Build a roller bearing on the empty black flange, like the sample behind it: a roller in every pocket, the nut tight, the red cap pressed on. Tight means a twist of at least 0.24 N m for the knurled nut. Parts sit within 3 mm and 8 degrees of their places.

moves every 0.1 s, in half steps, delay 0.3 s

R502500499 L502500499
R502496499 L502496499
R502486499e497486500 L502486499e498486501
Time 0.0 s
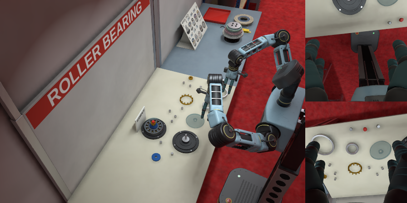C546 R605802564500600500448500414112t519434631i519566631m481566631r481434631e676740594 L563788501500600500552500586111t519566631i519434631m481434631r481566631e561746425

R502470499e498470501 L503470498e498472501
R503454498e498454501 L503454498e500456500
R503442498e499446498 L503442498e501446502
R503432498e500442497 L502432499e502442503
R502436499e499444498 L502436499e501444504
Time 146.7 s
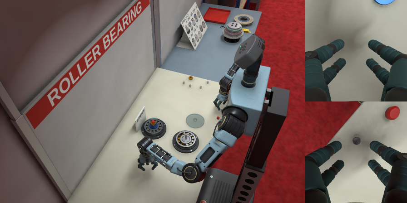C546 R603866577500600500406500465044t519470630i519529631m481530631r481470631e646755607 L472856454500600500600500510037t518527631i519473631m481474631r481526631e531792406

hold
hold
hold
R502512499t499505500i500495500m500494500r500505500
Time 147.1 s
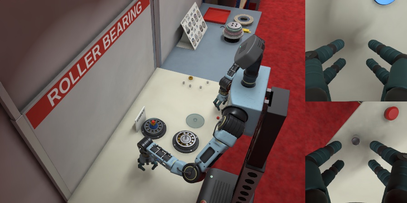C546 R602866577500600500406500465044t519470630i519529631m481530631r481470631e646756607 L472856454500600500600500510037t518527631i519473631m481474631r481526631e531792406

R502526499t499511500i500489500m500488500r500511500
R502530499t500511500i500489500m500488500r500511500
R502524499t500511500i500489500m500488500r500511500
R502516499t500506500i500495500m500498499r500506500
Rt500503499i500494498m500493498r500506498
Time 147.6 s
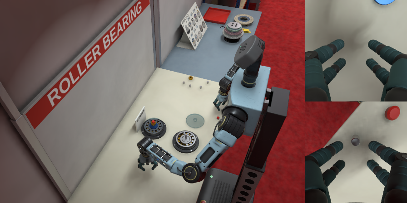C546 R602868577500600500406500465036t518474631i519526631m481525631r481474631e647758606 L472856454500600500600500510037t518527631i519473631m481474631r481526631e531792406

Rt500503500i500496500m500495500r500504500
Rt500503501m500497501r500504501
R502500499t500498501i500502501m500498501r500502501
Rt500501499i500497499m500497499r500502499
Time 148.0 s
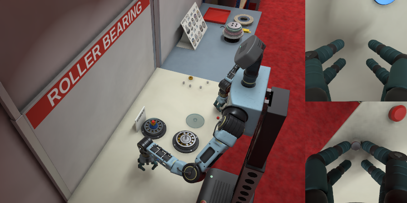C546 R602871577500600500406500465016t518484630i519516631m481516630r481484630e649762605 L472856454500600500600500510037t518527631i519473631m481474631r481526631e531792406

Rt500507496i500488495m500489495r500510495
Rt500515494i500478491m500480490r500519491
Rt500515494i500478490m500481490r500519491
Rr500514493
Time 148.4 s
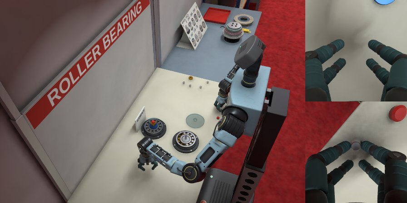C546 R602871577500600500406500465014t519485631i519515631m481511631r481488630e649762605 L472856454500600500600500510037t518527631i519473631m481474631r481526631e531792406

Rm500486493
Rt500513495
hold
hold
R502496499
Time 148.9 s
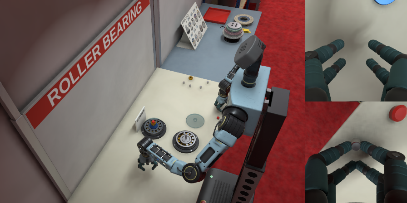C546 R602871577500600500406500465010t518487630i519513630m481505628r481494628e649762605 L472856454500600500600500510037t518527631i519473631m481474631r481526631e531792406

R502494499
R502488499
R501480497500498500500
R498466496500496500500
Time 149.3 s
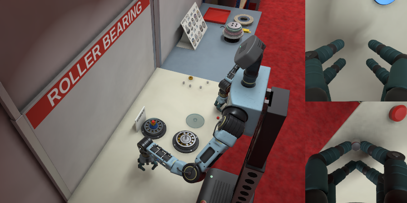C546 R602871577500600500406500465010t518487630i519513630m481505628r481494628e649762605 L472856454500600500600500510037t518527631i519473631m481474631r481526631e531792406

R492452492500494500500
R473442479500494500500
R448442462500492500500
R423458444500492500500
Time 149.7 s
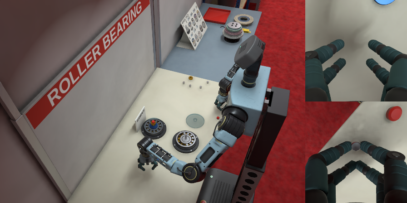C546 R602867577500600500407500463010t518487630i519513630m481505628r481494628e647759606 L472856454500600500600500510037t518527631i519473631m481474631r481526631e531792406

R405476432500492500500
R395488424500492500500
R391494421500492500500
R389496420501490502500
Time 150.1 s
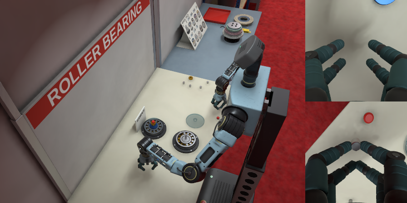C546 R593859570500600500409500459010t518487630i519513630m481505628r481494628e647760606 L472856454500600500600500510037t518527631i519473631m481474631r481526631e531792406

R388496418501490502500
R388494418501490502500
R390494419501492502500
R391494421501492502500
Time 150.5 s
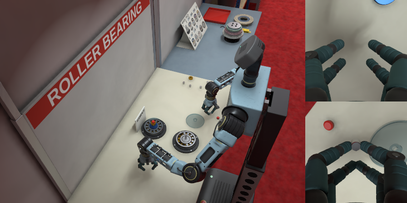C546 R574858558500600500411500455010t518487630i519513630m481505628r481494628e642788594 L472856454500600500600500510037t518527631i519473631m481474631r481526631e531792406

R391494421501492502500
R391494421499490503500
R392496423498490501500
R397496425498490501500
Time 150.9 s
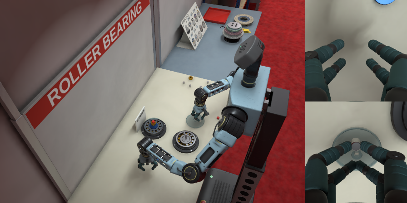C546 R555858544500600501413501451010t518487630i519513630m481505628r481494628e624803582 L472856454500600500600500510037t518527631i519473631m481474631r481526631e531792406

R404496431499492503500
R416500438499492503500
R430506450499492503500
R450514465499494503500
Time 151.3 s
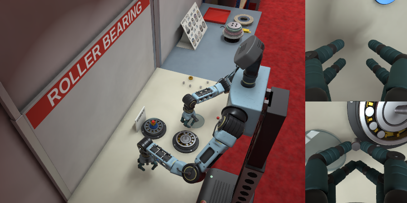C546 R536857531501600500416501446010t518487630i519513630m481505628r481494628e604808570 L472856454500600500600500510037t518527631i519473631m481474631r481526631e531792406

R469518479499494503500
R487516490
hold
hold
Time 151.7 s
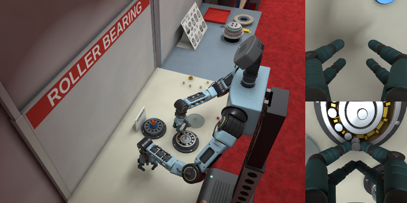C546 R525858522501600500419501442010t518487630i519513630m481505628r481494628e591806561 L472856454500600500600500510037t518527631i519473631m481474631r481526631e531792406

hold
hold
hold
hold
Ri500478489
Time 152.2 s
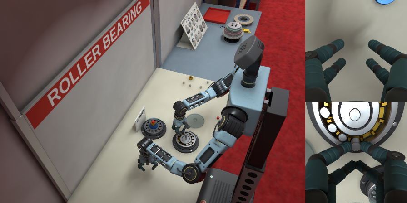C546 R523860522500600500419500441010t518487630i519513630m481505628r481494628e590806560 L472856454500600500600500510037t518527631i519473631m481474631r481526631e531792406

R503500503
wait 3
R503502501
R503504501
R503510501
R503512501
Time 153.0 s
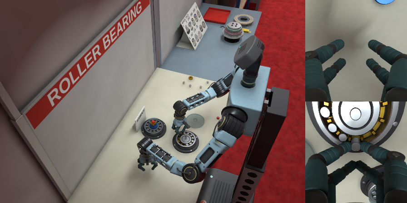C546 R523860522500600500419500441010t518487630i519513630m481505628r481494628e590806560 L472856454500600500600500510037t518527631i519473631m481474631r481526631e531792406

R503514501
R503512501
hold
hold
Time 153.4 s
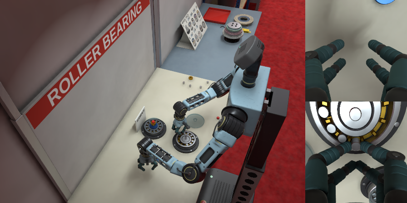C546 R523862522500600500419500441010t518487630i519513630m481505628r481494628e590806560 L472856454500600500600500510037t518527631i519473631m481474631r481526631e531792406

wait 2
Rt500506498i500488496m500493497r500507497
Rt501500500i500499500m500501500r500501500
R503496501t500498500i500502500m500502500r500498500
R503494501t500496500i500504500m500504500r500496500
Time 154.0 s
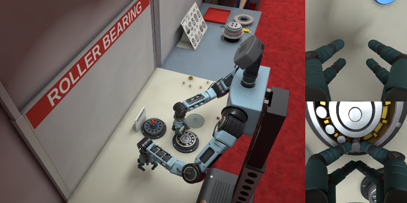C546 R523863522500600500419500441010t518487630i519513630m481505628r481494628e590806559 L472856454500600500600500510037t518527631i519473631m481474631r481526631e531792406

R503488501t500489500i500510500m500514501r500487501
R503480501t500484500i500516500m500520502r500481502
R503466501t500489501i500513500m500518502r500482502
R504456505i500507500m500512501
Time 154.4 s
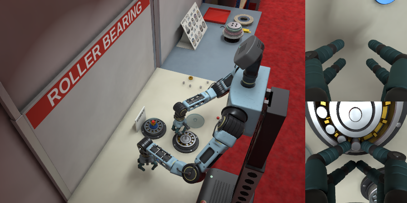C546 R523863522500600500419500441015t519484630i519516631m481508629r481492628e590806559 L472856454500600500600500510037t518527631i519473631m481474631r481526631e531792406

R512454523500498500500m500507501r500493501
R521462548500496500500i500501500
R533478581500494500500
R543492603500494500500m500501500
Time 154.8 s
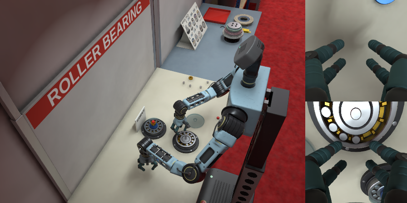C546 R523858522500600500419500441043t519470631i519529631m481526631r481474630e590806560 L472856454500600500600500510037t518527631i519473631m481474631r481526631e531792406

R550502620502492499500
R552508624501492497500
R552510624501492497500
R552510624501494497500
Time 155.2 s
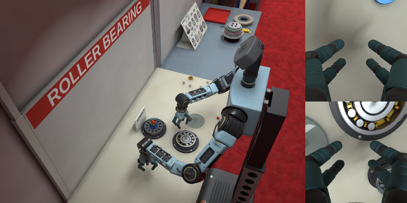C546 R527854531499600500421499439044t519470631i519530631m481530631r481471631e596806569 L472856454500600500600500510037t518527631i519473631m481474631r481526631e531792406

R550508624500494500500
R550508624500494500500
R552508624500492500500
R552508624502492499500
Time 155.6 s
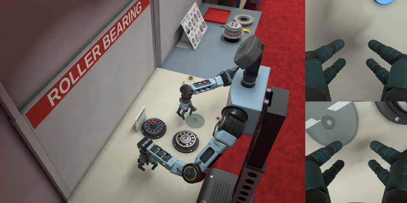C546 R536855554500600500424500435044t519470631i519530631m481530631r481470631e608802582 L472856454500600500600500510037t518527631i519473631m481474631r481526631e531792406

R552508624502492499500
R552510624502494499500
R550508624500494500500
R550508624500494500500
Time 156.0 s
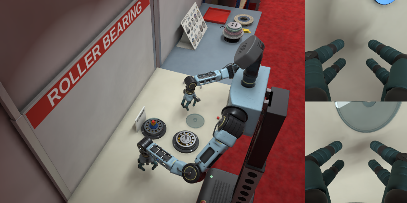C546 R544857575500600500427499432044t519470631i519530631m481530631r481470631e619796592 L472856454500600500600500510037t518527631i519473631m481474631r481526631e531792406

R552508624502494499500
R552508624502494499500
R551508622502492499500
R549508623
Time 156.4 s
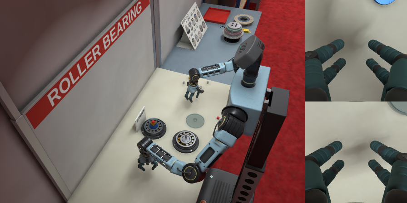C546 R552858594500600500429500430044t519470631i519530631m481530631r481470631e628788599 L472856454500600500600500510037t518527631i519473631m481474631r481526631e531792406

R549508616501492502500
R546508611
R542510595503494501500
R534512579502494499500
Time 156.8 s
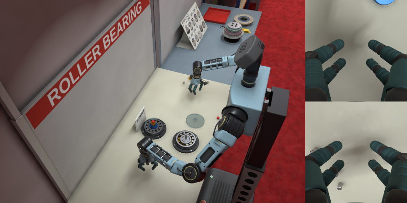C546 R561860617500600500432500426044t519470631i519530631m481530631r481470631e632781602 L472856454500600500600500510037t518527631i519473631m481474631r481526631e531792406

R524518555502494499500
R515522535502494499500
R509518516
R504508505
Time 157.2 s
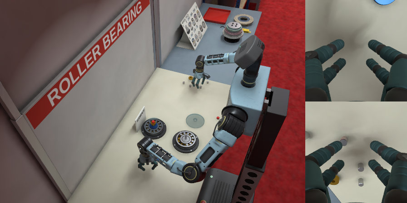C546 R568862635500600499435499424044t519470631i519530631m481530631r481470631e632779603 L472856454500600500600500510037t518527631i519473631m481474631r481526631e531792406

hold
hold
hold
hold
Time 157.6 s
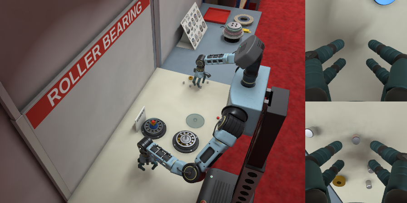C546 R570865639500600500437500422044t519470631i519530631m481530631r481470631e631781603 L472856454500600500600500510037t518527631i519473631m481474631r481526631e531792406

hold
R501498497
hold
R501498497
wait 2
R501514497t500512500i500488500m500488500r500512500
R501526497
R501530497t500513500i500488500m500488500r500512500
R502524499t500503500
